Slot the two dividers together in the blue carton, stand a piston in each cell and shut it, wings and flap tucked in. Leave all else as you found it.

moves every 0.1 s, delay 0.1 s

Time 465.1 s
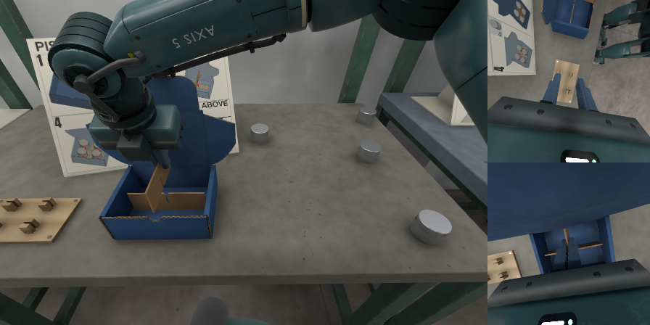C540 R463570331500594534600500500002e535498304 L399543318542591500501500400030e370534254 E493540

R500512501
R500512500
R500511500
R500511500
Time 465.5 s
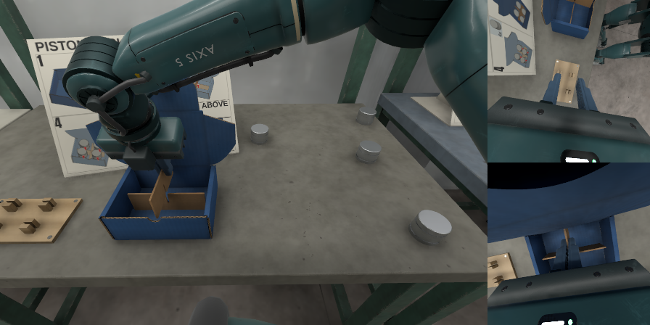C540 R463575331500594534600500501002e534500305 L399543318543591500501500400030e370534254 E493540

R500512500
R500513500
R500514500
R500514499
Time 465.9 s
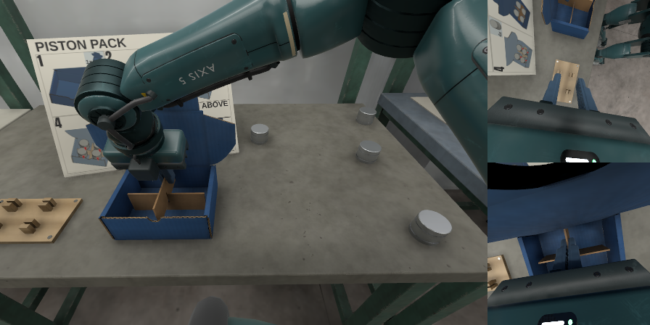C540 R463580331500594534600500501002e533502306 L399543318542591500501500400030e370534254 E493540

R500512499
R500510500
R500508500
R500506500
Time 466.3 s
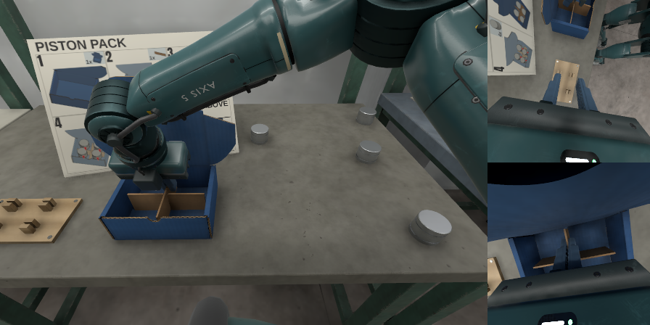C540 R463586331500594534600500501002e532504307 L399543318542591500501500400030e370534254 E493540

hold
hold
R501501500500500500514
hold
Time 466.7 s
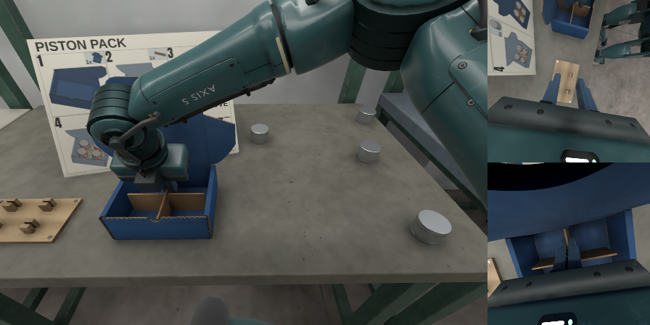C540 R463586331499594534600500501002e532505307 L399543318542591500501500400030e370534254 E493540

hold
hold
R499499500
R500495500
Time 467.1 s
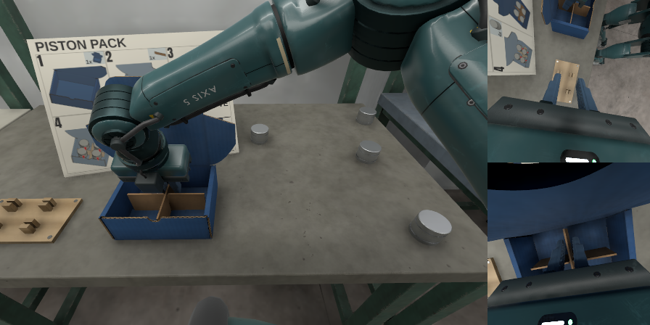C540 R463587331499594534600500501016e532505307 L399543318543591500501500400030e370534254 E493540

R500490500
R500482499
R501475497
R508472493e511481491
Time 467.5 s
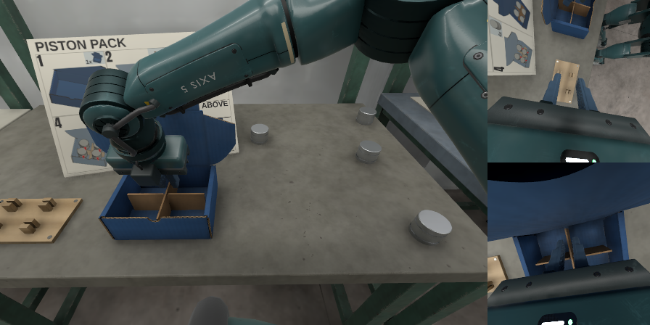C540 R463581331499594534600500501016e533503307 L399543318543591500501500400030e370534254 E493540

R517474489501500499500e517479491
R531481488502501499500e528480493
R542490490502502500500
R549496494502503500500
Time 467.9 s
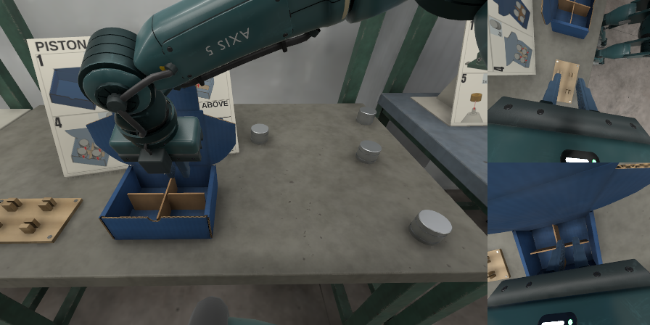C540 R473571326500593536600500500016e541494303 L399543318543590500501500400030e370534254 E493540

R553499498502503499540
R555500501502503499540e547492492
R554500502502503499540e547494490
R553500505502502499540e548498489
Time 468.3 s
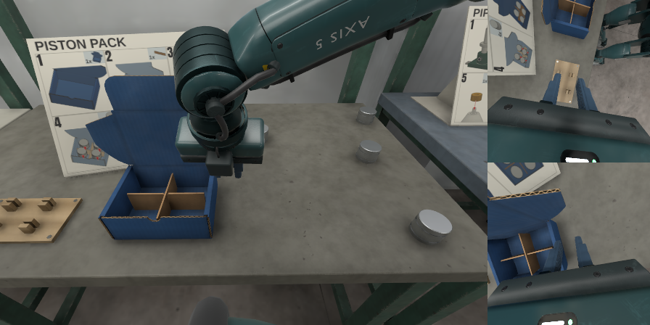C540 R496570325502592539600500496029e561489301 L399543318543590500501500400030e370533254 E493540

R552500509502502499538e547503489
R547501518502503499500e543508491
R543502527502503499500e537511492
R541502535502503499500e533513493
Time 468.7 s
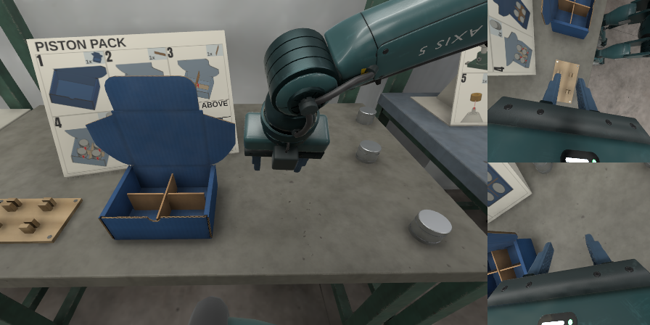C540 R518570331504591542600500492065e582491296 L399543318543590501501500400030e370534254 E493540

R538501538503503499500e532520498
R537502539e530526501
R538502539502502499500e528527500
R539502539503503500500e525527499
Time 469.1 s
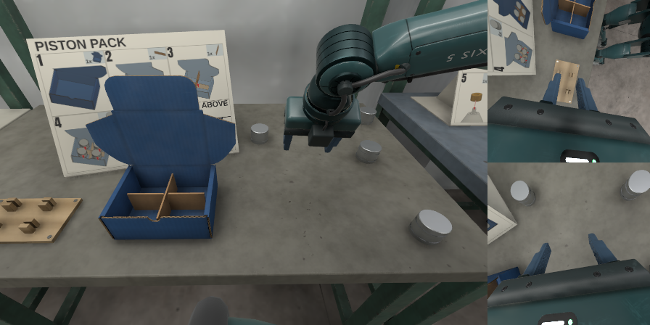C540 R535571348506589544599499489072e596499295 L399543318543590501501500400030e370534254 E493540

R538502539503503500500
R537502538503503499500e515520499
R537501539503502499500e513521500
R538502539503502500500
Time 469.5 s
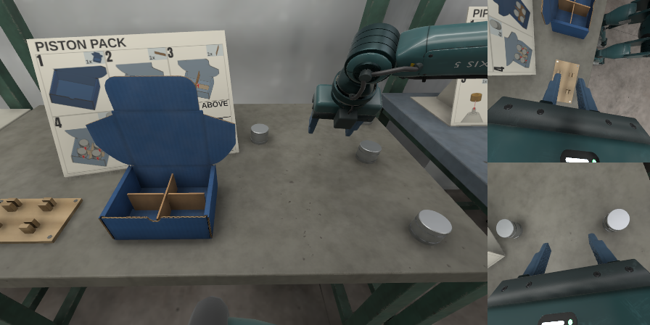C540 R552572365508588548599499485072e605510295 L399543318543591501501500400030e370534254 E493540

R537502539503503500500
R537501539503503500500
R537501538503502500500
R537501538503502500500
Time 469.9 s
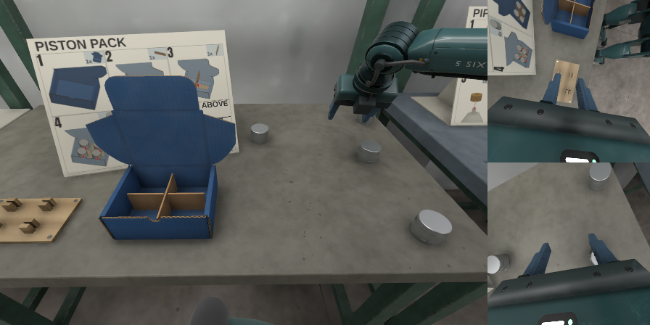C540 R568573382510586550598500481072e608516295 L399543318543591501501500400030e370534254 E493540

R536501539503502499500
R536502539503503499500
R535502538503503500500
R534501537503502500500
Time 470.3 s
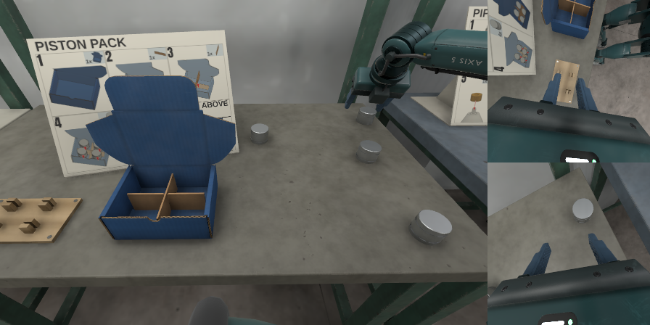C540 R585574399513584553597499478072e606520299 L399543318542591501501500400030e370534254 E493540

R531501535503502500500
R523501527
R514500517
R506499509
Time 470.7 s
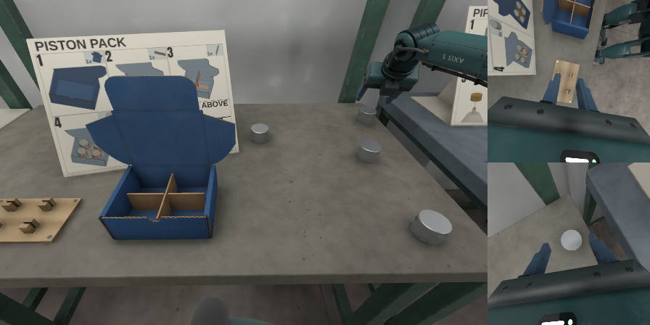C540 R598575412514583555597500475072e598526307 L399543318542591500501500400030e370534254 E493540

hold
hold
hold
R499504502
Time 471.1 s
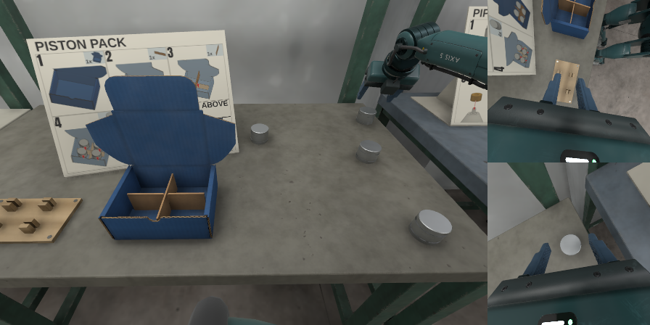C540 R599575413514582555597500475072e596527308 L399543318542591500501500400030e370534254 E493540

R499510504
R499516504
R500520503500500500494
R501520501
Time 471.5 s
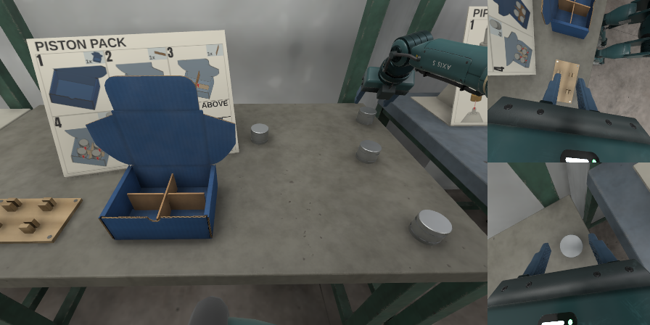C540 R599580415514582555597500475072e595529310 L399543318543591500501500400030e370534254 E493540

R500518500
R500512500
R500507500
hold
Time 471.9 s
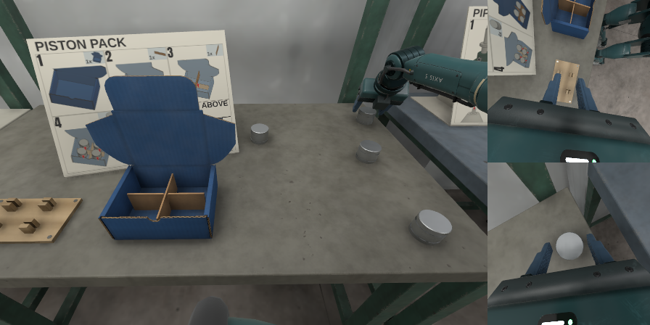C540 R599587415514582555597500475066e594533310 L399543318542591500501500400030e370534254 E493540

hold
R500500500500500500460
R500500500500500500460
R500500500500500500460
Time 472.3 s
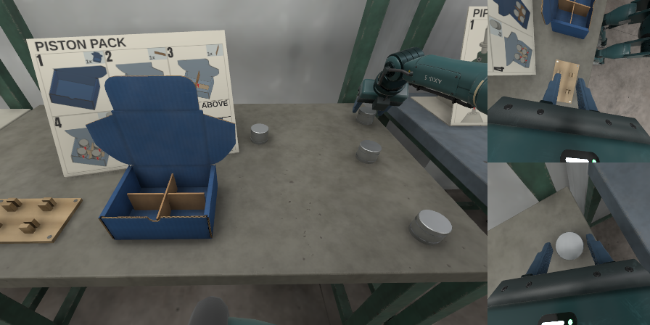C540 R599587415514582555597500475060e594533310 L399543318543591500501500400030e370534254 E493540

R500500500500500500460
R500500500500500500490
R500500500500500500490
R500500500500500500490
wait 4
R500496500
R500490500
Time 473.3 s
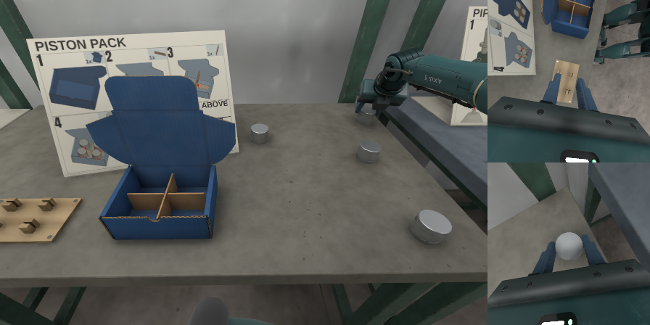C540 R599587415514582555597500475049e594533310 L399543318542591500501500400030e370534254 E493540

R499478499e500486497
R496469496
R489463489
R483464482500499500500
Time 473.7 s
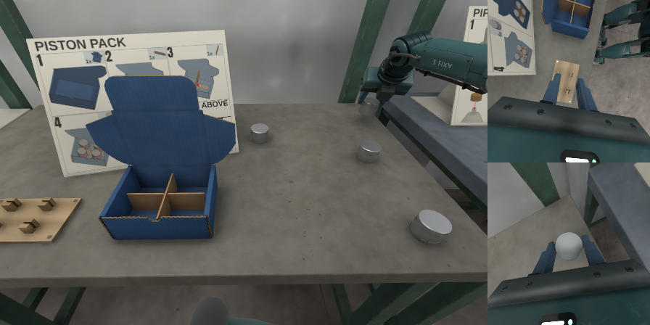C540 R597577414514582555597500475049e595528309 L399543318543591500501500400030e370534254 E493540

R474470473501498500500
R468480467500498500500
R464488463500498500500
R463494462500498500500
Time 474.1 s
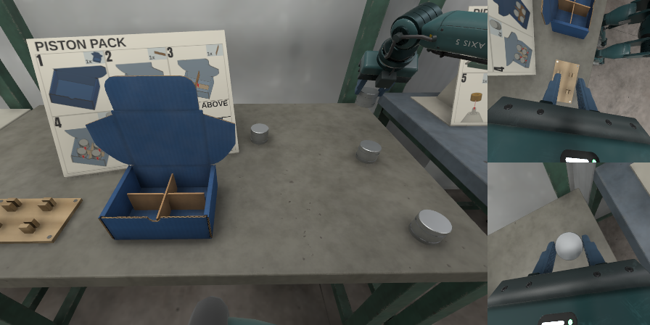C540 R585566401513582556597500478049e602518301 L399543318543590500501500400030e370534254 E493540

R461498462499498500500
R461500461499498500500
R461500461500497500500e504491491
R462500461e501490493
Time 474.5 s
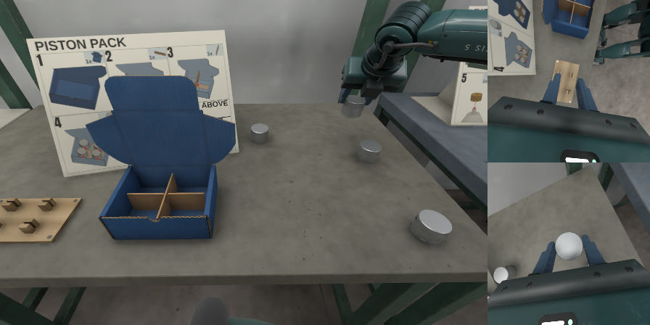C540 R568565384511582556598500481049e608515295 L399543318543590500501500400030e370534254 E493540

R461500461499498500500e498491497
R460500462499497500500e496491500
R460500461e494490501
R461500461500498500500e489488503
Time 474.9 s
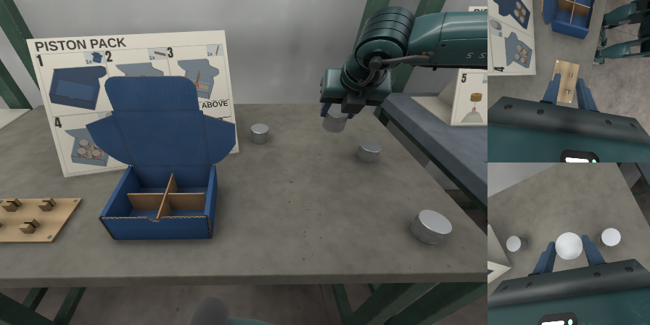C540 R551565367509582557599500485049e607511293 L399543318543591500501500400030e370534254 E493540

R461500462500497500500e486487505
R460500461e482486507
R460500461500498501500e478485508
R461500462500497500500e474484509
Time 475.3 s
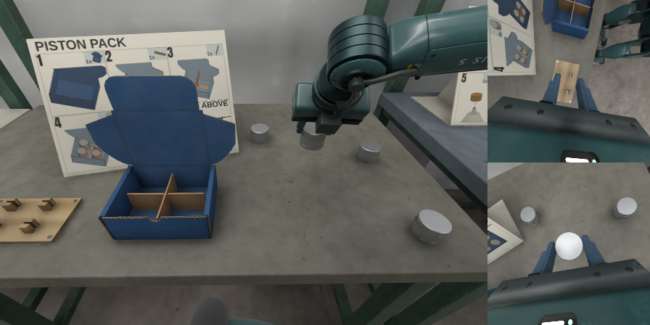C540 R534564350507582557599500488049e601505295 L399543318542591500501500400030e370533254 E493540

R462500462499497500500e470483509
R460500463
R457500469500498500500
R454500476500497500500
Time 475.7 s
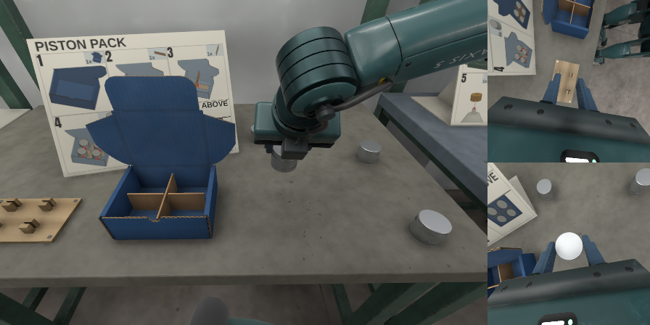C540 R517564334505582557600500491049e588497299 L399543318542591500501500400030e370534254 E493540

R452500485499497501500
R450500493e450495508
R449501498500498500500e450497506
R451501500501497500500e453501505
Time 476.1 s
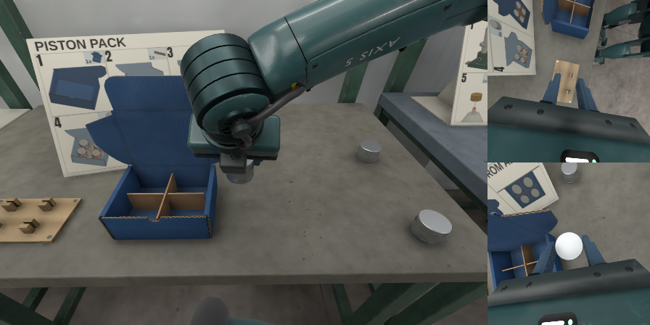C540 R496565328503582557600500494049e566494304 L399543318542591500501500400030e370533254 E493540

R454500501500497501500e458504503
R454500502500498501500
R454501502500498500500
R455500502500497500500
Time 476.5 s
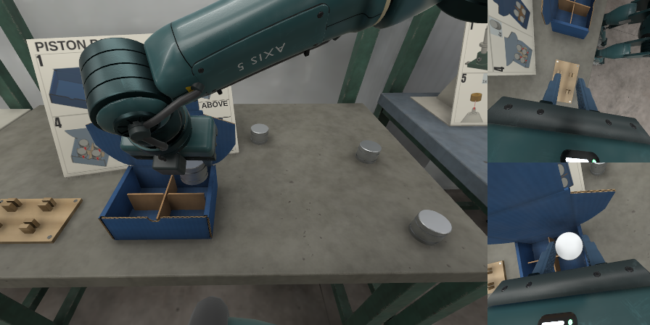C540 R475565329502582557600500497049e547495305 L399543318542591500501500400030e370534254 E493540

R457500501
R461500501501498501500
R470500502
R480499502
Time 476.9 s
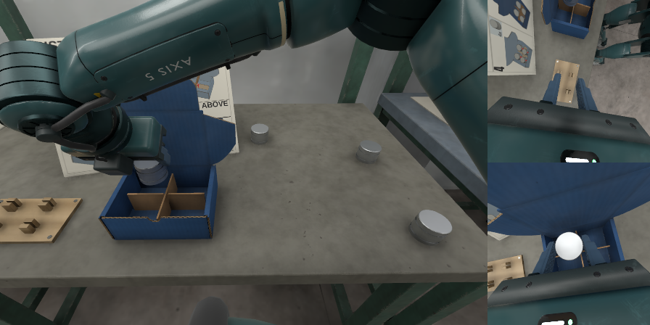C540 R457566329500582557600500500049e530500303 L399543318542591500501500400030e370534254 E493540

R491499501500499500500
hold
hold
hold
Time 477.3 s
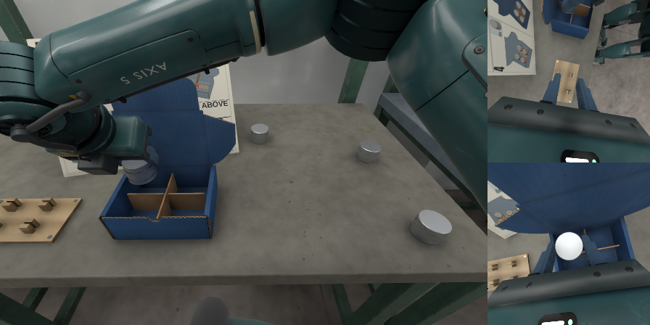C540 R453566330499582557600500501049e526501302 L399543318542591500501500400030e370534254 E493540

hold
R500502503
R500505506
R500509507
R500513507
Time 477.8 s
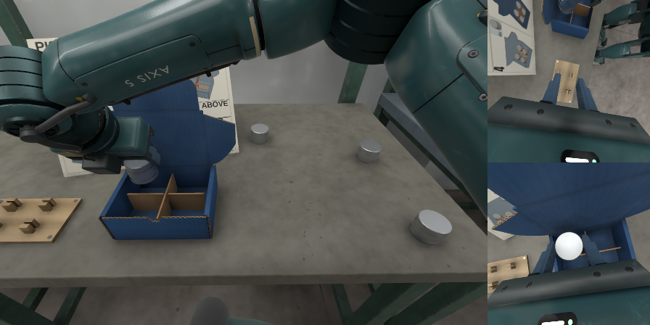C540 R453567331499582557600500501049e526502303 L399543318543591500501500400030e370534254 E493540

R500518505
R500521502
R500524500
R500523500
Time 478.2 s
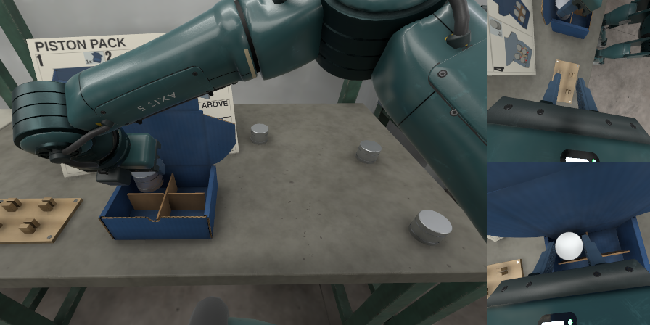C540 R453576333499582557600500501049e524506305 L399543318542591500501500400030e370534254 E493540

R500521500
R500517500
R501511499
R500505500
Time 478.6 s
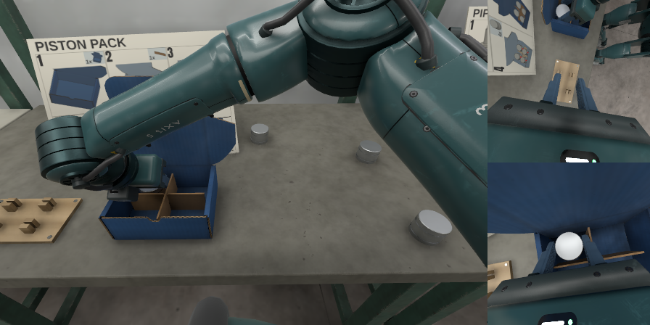C540 R453585333500582557600500501049e523510306 L399543318542591500501500400030e370534254 E493540

R500502500
hold
hold
R500500500500500500510
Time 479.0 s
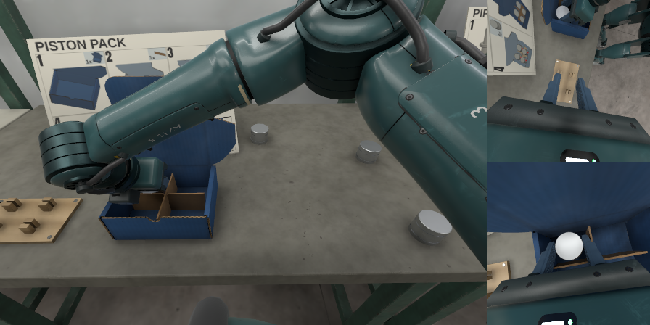C540 R453586333499582557600500501049e522511306 L399543318543591500501500400030e370534254 E493540

R500500500500500500504
hold
R500496500
R500490500
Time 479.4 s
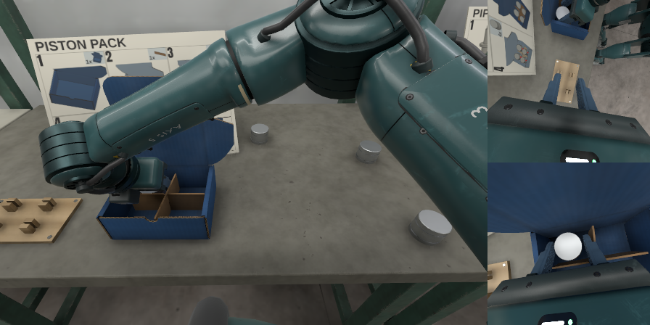C540 R453586333499582557600500501053e522511306 L399543318543591500501500400030e370534254 E493540

R500480500
R501472499
R506469496
R512471492499499500500
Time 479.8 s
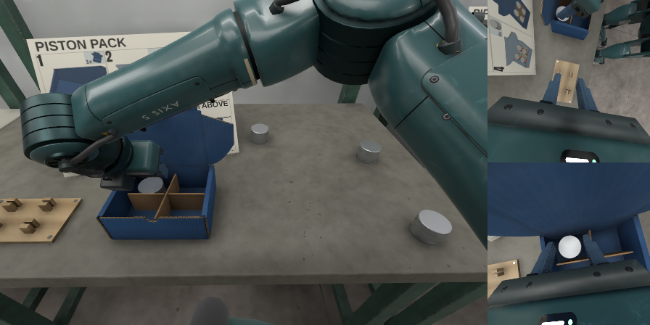C540 R454576333499582557600500501053e524507305 L399543318543591500501500400030e370534254 E493540

R525480488498498499500e526480499
R537490486497497499500
R545498489497497500500
R550501494497497500519
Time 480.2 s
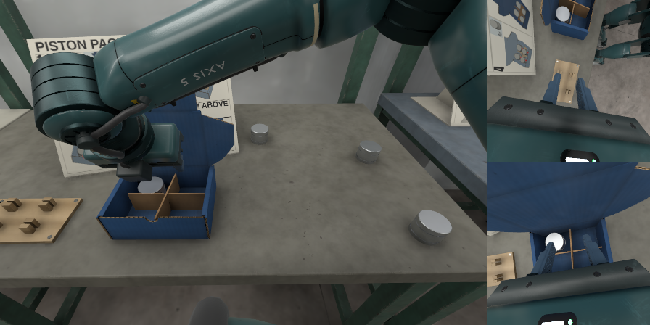C540 R466568328497584555600500505053e536499305 L399543318543590500501500400030e370534254 E493540

R553502498497497499500
R554502500496497499500
R554502500496497499500e558500496
R554503501496496499500e557502491
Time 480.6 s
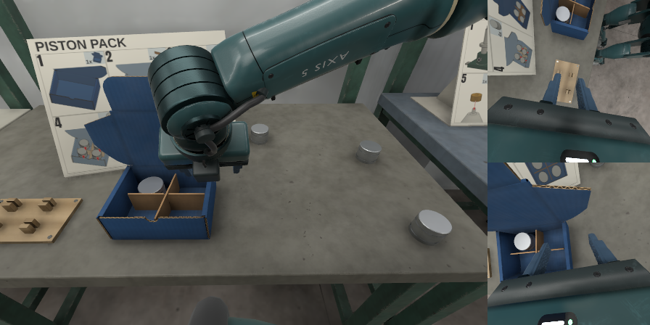C540 R489569326495586550600500510072e559497307 L399543318543590500501500400030e370534254 E493540

R550503504497496498500e555508491
R544502510497497499500e548512490
R530503523496497499500
R517503536496497499500
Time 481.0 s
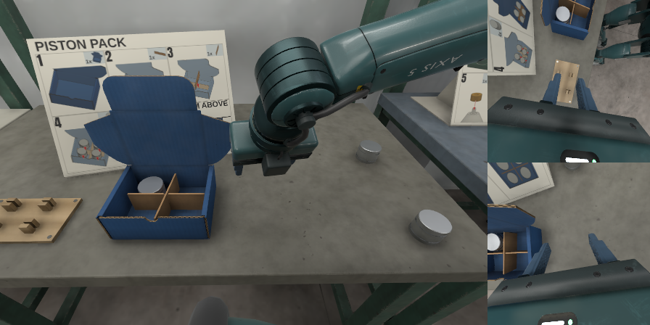C540 R510570330493589546599500516072e583500303 L399543318543590500501500400030e370534254 E493540

R507504546497497499500
R502504550497496499500
R499503552497496499500
R498503553497496499500e485510512
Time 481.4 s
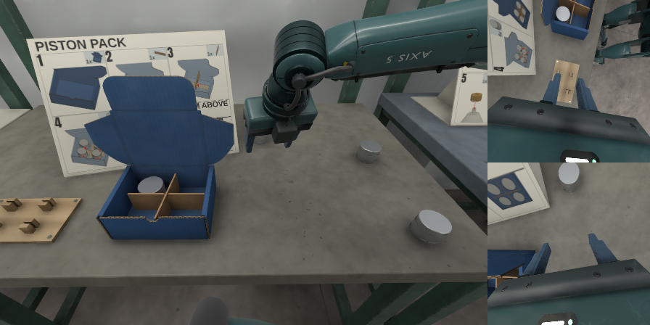C540 R513572350492591540598499521072e588507305 L399543318542591501501500400030e370534254 E493540

R498503553497497500500
R498503552497497500500
R499503550497496500500
R499503546498496500500
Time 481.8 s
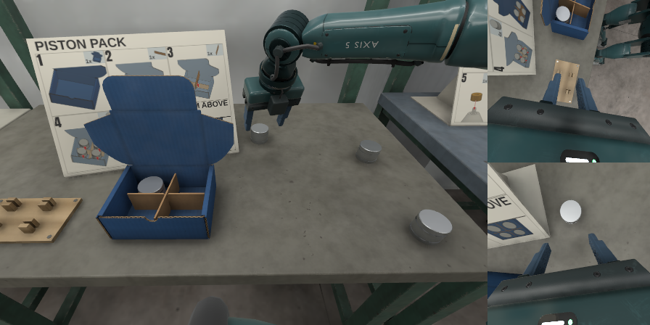C540 R512573373490593535596500527072e580513311 L399543318542591501501500400030e370533254 E493540

R498502535499498500500
R498501523500499500500
R498500511500499500500
hold
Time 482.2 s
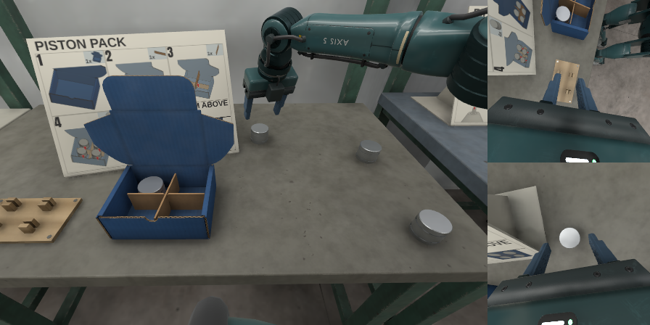C540 R512574387490594532595500530072e571519316 L399543318542591500501500400030e370533254 E493540

hold
hold
R500505501500500500494
R499512502
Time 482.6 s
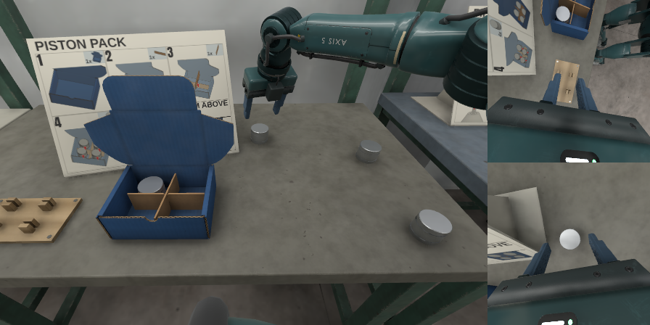C540 R512574387489594532595500530071e570519316 L399543318542591500501500400030e370533255 E493540

R499519502
R499522502
R499522502
R498521502
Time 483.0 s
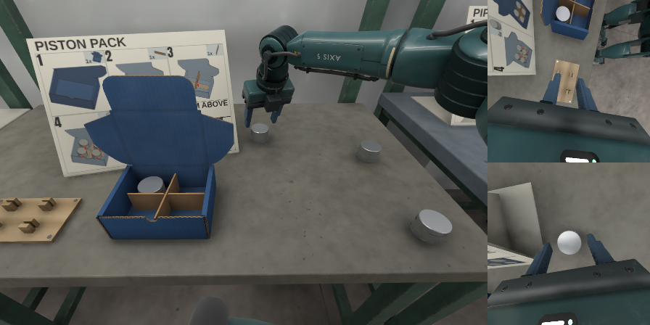C540 R512582388490594532595500530066e570522317 L399543318542591500501500400030e370533255 E493540

R499514501
R500508500
hold
hold
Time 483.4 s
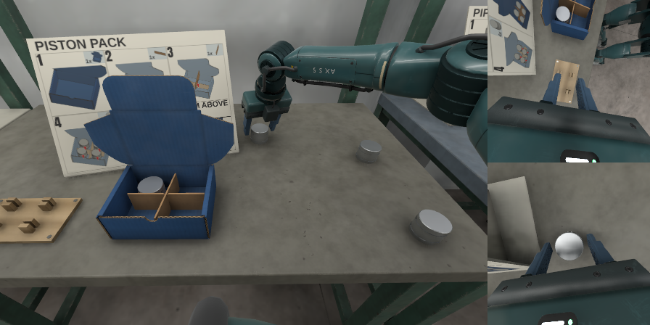C540 R511588388489594532595500530066e569526318 L399543318542591500501500400030e370534255 E493540

R500500500500500500460
R500500500500500500460
R500500500500500500460
R500500500500500500460
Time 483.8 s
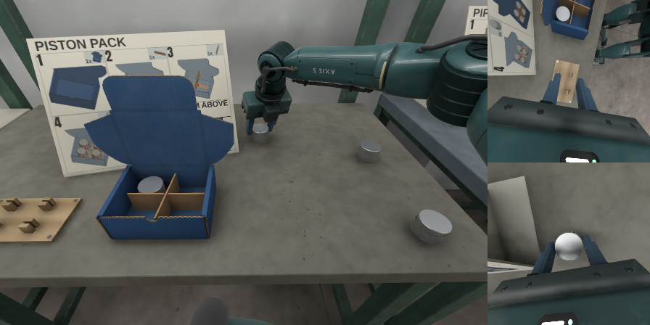C540 R511588388489594532595500530049e569526318 L399543318542591500501500400030e370533254 E493540

R500500500500500500490
R500500500500500500490
R500500500500500500490
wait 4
R500496500
R500491499
R500479498e500486497
R500469495501501500500
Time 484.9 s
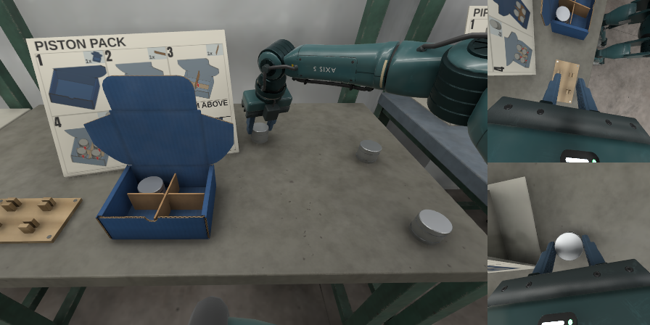C540 R511586388490594532595500530049e570525318 L399543318543591500501500400030e370533254 E493540

R500463486
R501464475500502500500
R501471463499504500500
R501480454500505500500
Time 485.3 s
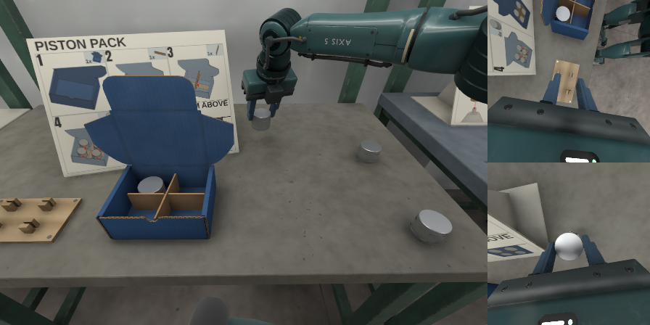C540 R511572382490594533596500528049e573516315 L399543318543591500501500400030e370534254 E493540

R502488449500505500500
R502494447499504500500
R502498446499504499500e516485486
R501499446499505499500e512484486
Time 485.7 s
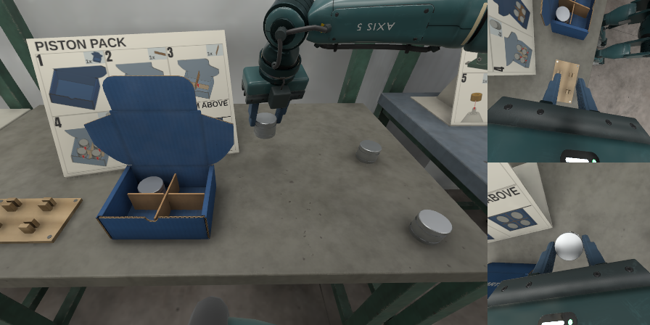C540 R512566360492594534598500522049e583508308 L399543318543590500501500400030e370534254 E493540

R501500446499505500500e510487487
R499500448500505500500e506488490
R489500457500505500500e492487496
R476500468499504500500e477487502 L500500500
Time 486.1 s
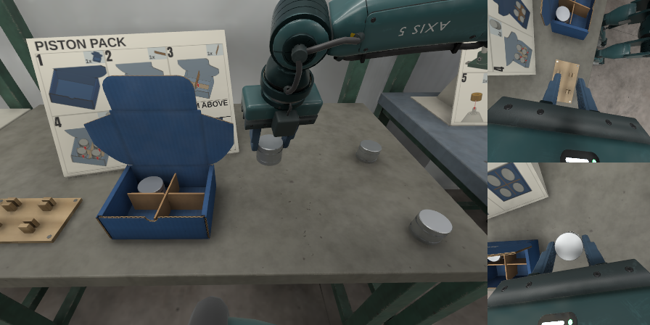C540 R512565337495594534599500515049e587502303 L399543318543591500501500400030e370534254 E493540

R463501482499504500500e461489508
R454501493500504500500e452492511
R451501498500504500500e449496510
R453501501500504501500e452499507
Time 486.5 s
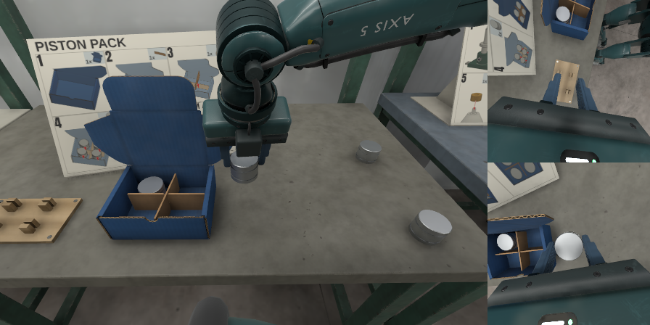C540 R497566328498594534600500508049e571497305 L399543318542591500501500400030e370534254 E493540

R456501502500504501500e456502504
R460501503500503501500e460504502
R471501502
R481500502500501500500
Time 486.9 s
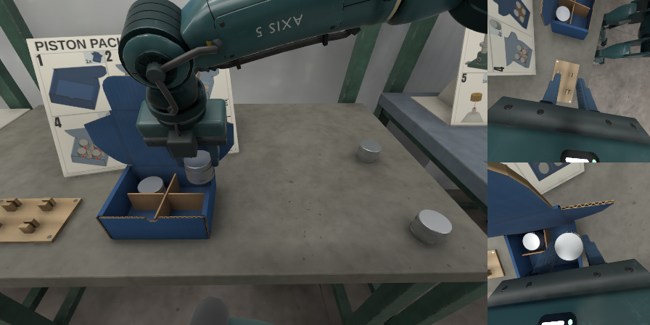C540 R478566329500594534600500502049e551498307 L399543318542591500501500400030e370534254 E493540

R491500501
hold
R500499500501500501500
hold
